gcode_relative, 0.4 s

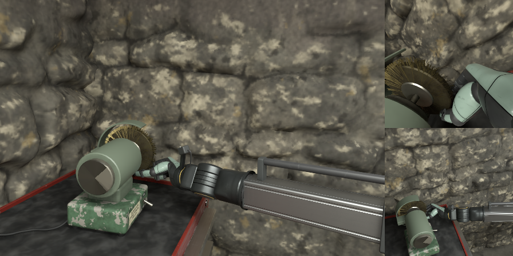R 421 927 1043, -9 96 -27, 100 9 0, 11, tips 15 28 124, 16 62 125, 6 45 63, -10 44 55. Camera -298 611 1344, 95 23 -21, 25 -96 7

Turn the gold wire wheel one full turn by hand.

G91 G1 X1.4 Y-8.5 Z3.2 A-1.3 B-0.1 C0.0 S15.0
M100 (thumb) 0.0 -3.7 0.1
M100 (index) -1.0 3.8 0.2
